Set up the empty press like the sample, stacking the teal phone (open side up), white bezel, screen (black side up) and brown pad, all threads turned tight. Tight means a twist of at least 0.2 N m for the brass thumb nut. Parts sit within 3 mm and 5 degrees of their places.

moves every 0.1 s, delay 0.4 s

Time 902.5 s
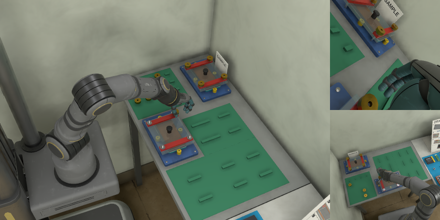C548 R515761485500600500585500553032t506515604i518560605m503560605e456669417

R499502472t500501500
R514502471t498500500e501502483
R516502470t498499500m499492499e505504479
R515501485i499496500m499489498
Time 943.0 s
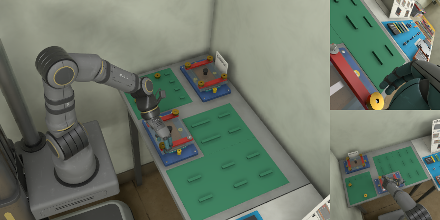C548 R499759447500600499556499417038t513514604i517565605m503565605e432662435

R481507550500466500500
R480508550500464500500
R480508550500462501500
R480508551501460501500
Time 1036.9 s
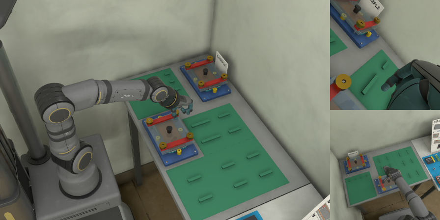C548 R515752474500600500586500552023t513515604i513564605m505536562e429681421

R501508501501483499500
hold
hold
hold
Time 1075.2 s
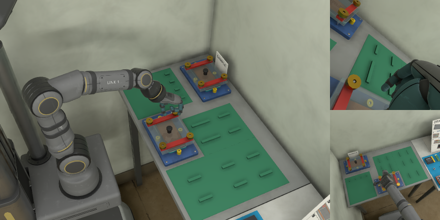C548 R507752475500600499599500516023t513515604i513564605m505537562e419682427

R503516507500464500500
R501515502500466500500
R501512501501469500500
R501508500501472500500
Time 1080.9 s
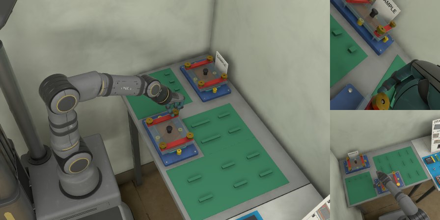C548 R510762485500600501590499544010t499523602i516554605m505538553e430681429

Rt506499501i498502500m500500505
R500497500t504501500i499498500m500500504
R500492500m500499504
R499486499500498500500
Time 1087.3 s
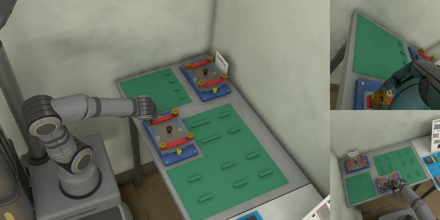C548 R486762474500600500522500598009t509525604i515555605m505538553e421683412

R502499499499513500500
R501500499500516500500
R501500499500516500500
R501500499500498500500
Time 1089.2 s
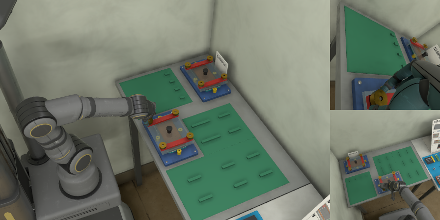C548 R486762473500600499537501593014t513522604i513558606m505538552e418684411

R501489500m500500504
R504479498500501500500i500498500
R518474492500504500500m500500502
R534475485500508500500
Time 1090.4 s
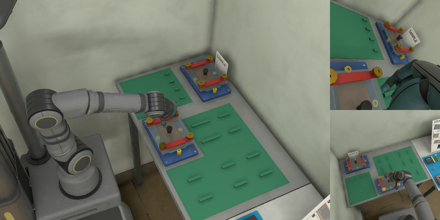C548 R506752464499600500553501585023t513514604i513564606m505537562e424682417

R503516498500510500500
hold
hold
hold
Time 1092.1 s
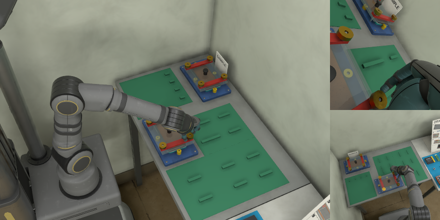C548 R523762457500600500569500572018t513517605i513560606m505537562e436682428

Rt501514496i503484494m500500499
Rt503529489i506470486m500500497
Rt505538480i508462477
Rt504537481i508463478m500500497
Ri508463478m500500497
Rt502536481
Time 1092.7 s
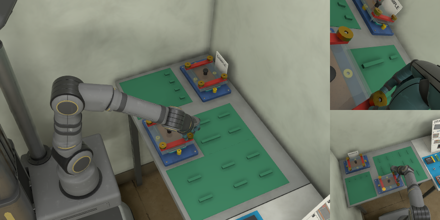C548 R523762457500600500569500572011t514522604i513555605m505537562e436682428

Rm500500497
R500500500500501500500
R500500500500508500500
R500500500500516500500m500500498
R500499500500519500500
R500500500500518500500
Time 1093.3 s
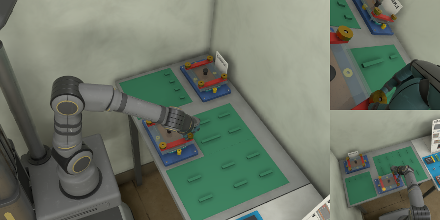C548 R523762457500600500569500572009t515524604i513554605m506537557e436682428

R500500500500516500500m500501498
R500500499500516500500
R501500499500516500500
R501500499500516500500
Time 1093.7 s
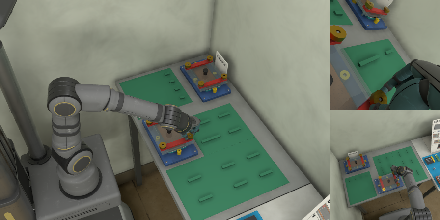C548 R522762457500600500579500561009t513524604i513554605m506537555e434682426

R501499499500517500500
R501499498500517500500
R501499498500517500500t512535482
R501500498500516501500
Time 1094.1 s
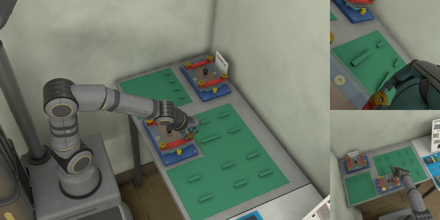C548 R522762457500600500590500544009t509525604i514554605m506538553e432682425

R501500498500516501500t514535481
R501499497500517500500
R500499497499517500500t517536481i506465479
R500499497499517500500
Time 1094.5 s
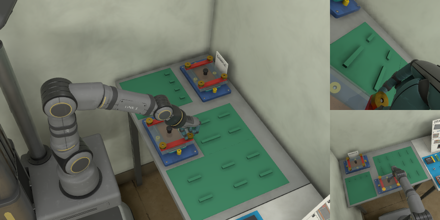C548 R522762458500600500597500525008t505525603i514553605m506538553e430681425

R500499496500513501500t520536480
R500499496500510501500
R499499496500507501500
R499499496499507500500t523537479
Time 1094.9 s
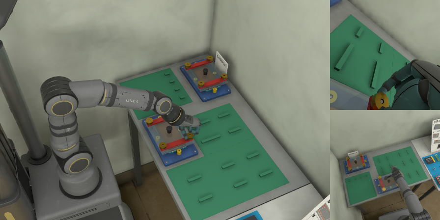C548 R523762458500600501600500506007t503525603i515552605m506538553e430681427

R499499496499507500500
R500499499500500500500
hold
Rt524537478i506467479
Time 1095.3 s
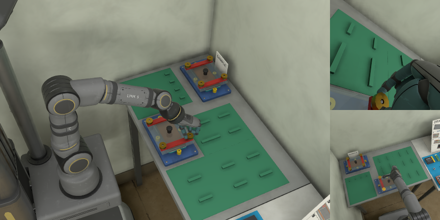C548 R523762458500600501600500494006t502525602i515551605m506538553e431682428

hold
hold
Rt521535483i505469482
Rt511515496i501487495
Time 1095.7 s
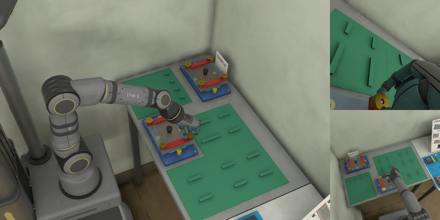C548 R523762458501600501600499493006t502525602i516551605m506538553e431682428

Rt500499500i500501500
Ri500501500
Rt501498500i500501500
Rt501498500i500501500
Rt502495500i500503500
Rt507490501i499511500m500499504
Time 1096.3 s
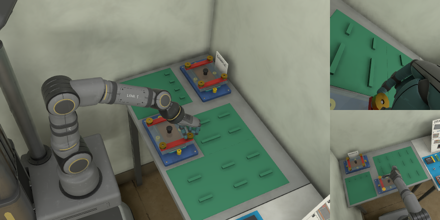C548 R523762458501600501600499493008t501524602i516552605m506538553e431682428

Rt508492502i498513500m500498506
Rt508496502i497509500m500499507
Rt505500501i498501500m500500505
R500497500t504501500m500500504
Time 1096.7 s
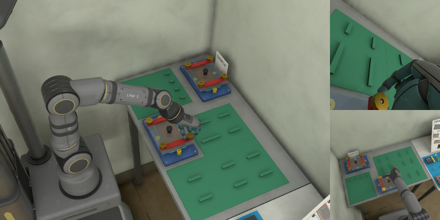C548 R523762458501600501600499492012t501521602i516555605m506538553e431681428

R500493500
R500487500500498500500
R499484499500496500500
R494482496500489500500
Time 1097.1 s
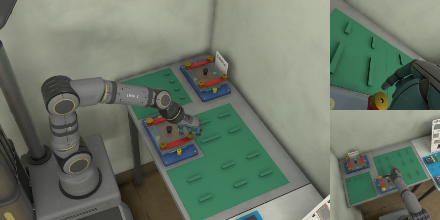C548 R523762458501600501600500492024t510514604i513566605m506536560e431682428

R488482494500480500500
R482484491500471500500
R478488488500466501500
R475494487500462501500
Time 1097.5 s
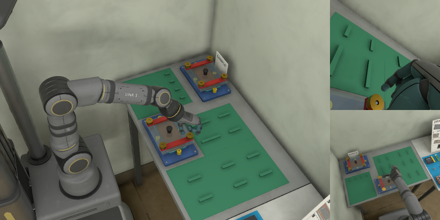C548 R522758458501600501600499494022t512515604i513564605m506536562e429681427

R474498487500459500500
R473500487499457500500e495513454
R473502487499456500500
R474505487499455500500
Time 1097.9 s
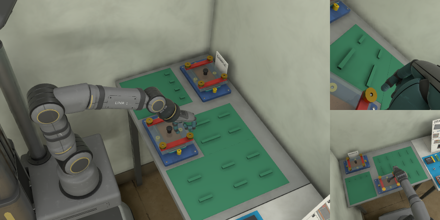C548 R517752455500600501597500524022t512515604i513564605m506536562e422682419

R477509488499455500500
R482513490499456500500
R488517493499458500500
R493518496499460501500e536512482
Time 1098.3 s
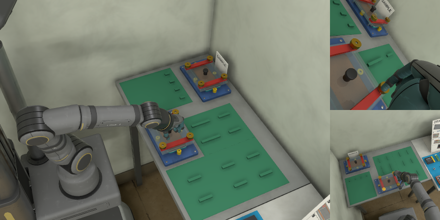C548 R507752450500600500572500569022t512515604i513564605m506536562e419686403

R498516498499462500500e539512486
R500512500500466500500
R501509500500470500500
R501505500500479500500
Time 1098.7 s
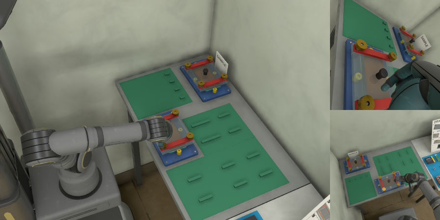C548 R499756446500600500526500597022t512515604i513564605m506536562e425692392

R501502500
hold
hold
hold
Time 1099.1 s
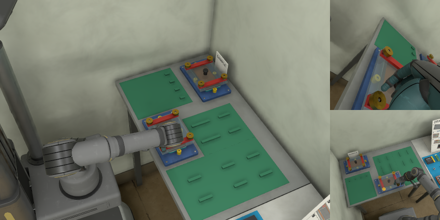C548 R499761446500600500482500598022t512515604i513564605m506536562e438696387

R500500501t500501500i500498500
R500500502t500504500i500495500
Ri500495500
R501500501t500504500i500494500
Rt500504500i500494500
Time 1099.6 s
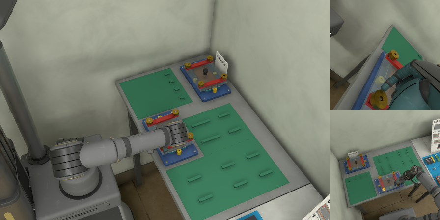C548 R499761446500600500473500596022t512515604i513564605m506536562e441697387

R501500500500501500500i500494500
R500500500500508500500t500503500i500498500
R500500500500516500500t500499500i500498499
R501500500500519500500t501514497i502484495m500500499
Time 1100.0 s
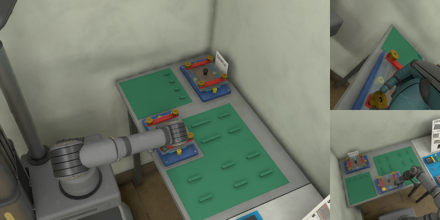C548 R499762446500600500473500596015t513519604i513558606m506536562e441697387

R501500500500518500500t503528489i505470486m500500498
R501500500500517500500t505537481i508463478m500500497
R501500499500516500500
R501500499500516500500t505536482i507464478m500500497
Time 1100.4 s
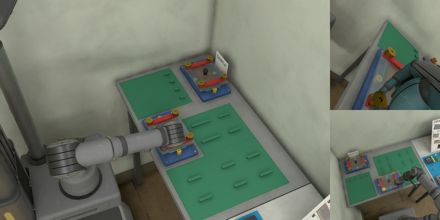C548 R499762447500600500484500599013t513520604i513556605m506536562e439696387

R501500500500516500500t506533484i507466480
R501500500500516500500t507534483i507465479m500500497
R501500499500516500500t509536481i507464478
R502500499500516500500m500500497
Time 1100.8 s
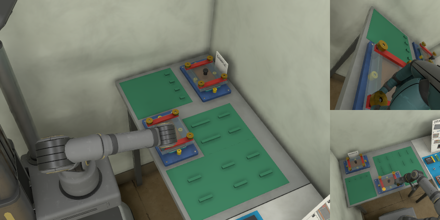C548 R499762447500600500505500600008t511524604i513553605m506536559e433694389

R502499499500517500500
R502499499500517500500
R502499499500516500500t514536481m500501498
R502500499500516500500
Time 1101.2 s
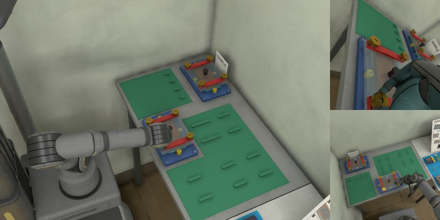C548 R498762447500600500525500597008t507524603i514553605m506536556e427692391

R502500499500516500500
R502499498499517500500
R502499498499516500500t518536481
R503499498500513500500
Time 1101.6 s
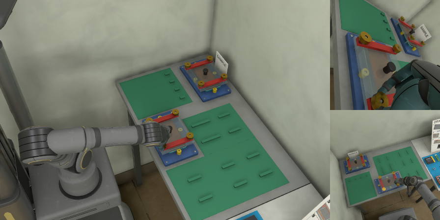C548 R498762447500600500543500590007t505524603i515552605m506537554e422691394

R502499498500510500500t520536481i506466479m500501500
R502499498500507500500
R501500499500500500500t521537480
hold
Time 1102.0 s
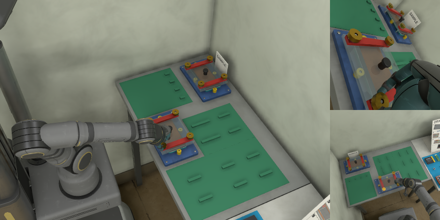C548 R498762447499600499560501580007t503525603i515551605m506537553e417689397

Rt522537479
hold
hold
Rt521537480i506467480
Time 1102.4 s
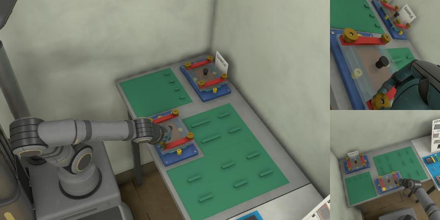C548 R498762447499600500564500577008t503524603i515551605m506538553e415689399

Rt512519494i502483493
Rt499500500i500499500
Rt499499500i499501500
Rt500498500i499501500
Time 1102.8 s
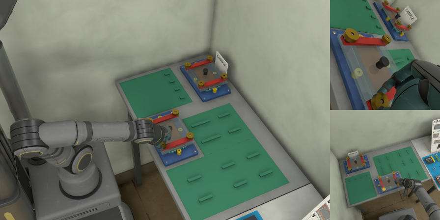C548 R498762447499600500563500578008t505524603i515552605m506538553e416689398

Rt501498500i499501500
Rt501497500i500502500
R501500500t505491501i499510500m500499504
Rt506493501i498512499m500500505
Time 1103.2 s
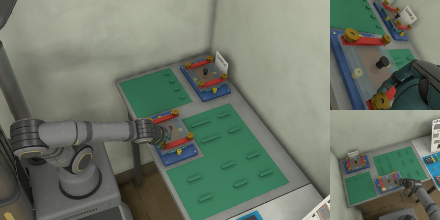C548 R498762447499600500563500578011t503522603i515554605m506538553e416689398

Rt507495501i498509500m500500505
Ri498502500m499500505
R500493501t503500500i499498500
R500481502m500499504
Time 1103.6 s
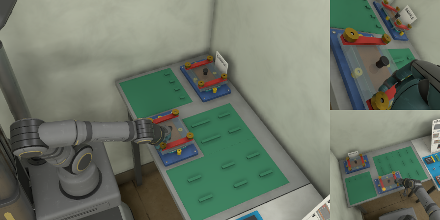C548 R498762447499600500563500577019t506517604i515560606m506537555e415689398

R495474513500499500500m500499502
R488473529
R481481544500498500500
R477490553500497500500
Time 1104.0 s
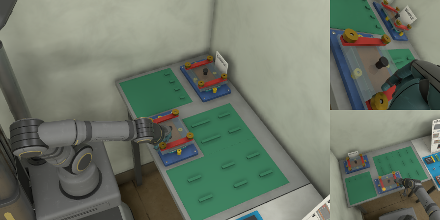C548 R498761447499600500563500577024t512514604i513564605m505537560e415689398

R478505552500497500500
R480519546501497500500
R487526532501497500500
R493526517501497500500
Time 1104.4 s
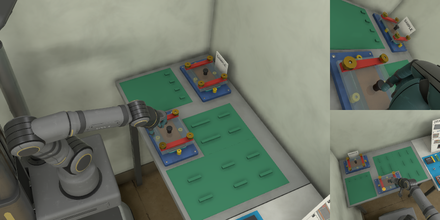C548 R493752458500600500562501578023t512514604i513564605m505536562e412689400

R498518505
R500510500
hold
hold
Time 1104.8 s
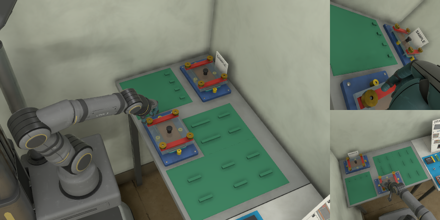C548 R487758473500600500559500581023t512514604i513564605m505536562e415687404

hold
Rt500503500i500497500
Rt500505500i500495500
R501500501
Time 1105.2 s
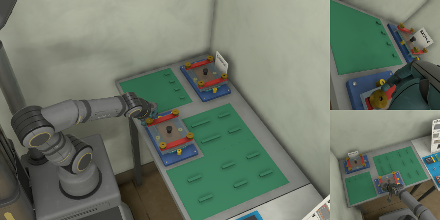C548 R487762473500600500558500581023t512515604i513564605m505536562e417686405

Rt500504500i500495500
Rt500504500i500496500
Ri500495500
Rt500504500i500495500
Rt500501500i500499500
Rt502516495i503484494m500500499
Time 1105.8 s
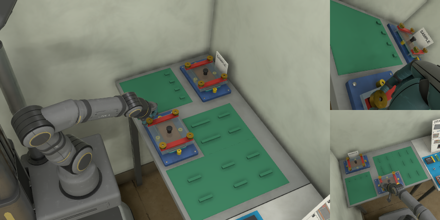C548 R487762474500600500558500581015t512519604i513558605m505536562e417686405

Rt503530488i505471486m500500497
Rt505537481i507464479
Rm500500497
R500499500t503537481i507465479m500500497
hold
R500499500500501500500m500500497
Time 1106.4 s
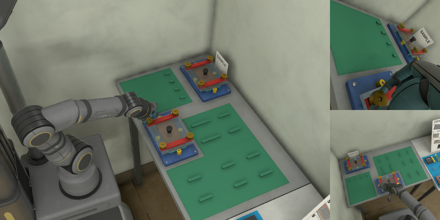C548 R487762474500600500558500581010t514523604i513555605m505536561e417686405

R500499500500508500500
R500499500500516500500
R500500500500519501500t503536481m500500498
R501500500500518501500t503533484i506467482
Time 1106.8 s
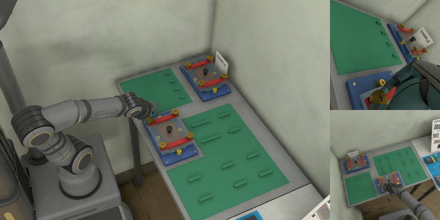C548 R487762474500600500558500581009t514524604i513554605m505536557e417686405

R501499500500516500500t504526489i505473488m500500498
R501499499500516500500t504519494i503480493m500500498
R501499499500516500500t505516495i502483494m500501498
R501500499500516500500m500501499
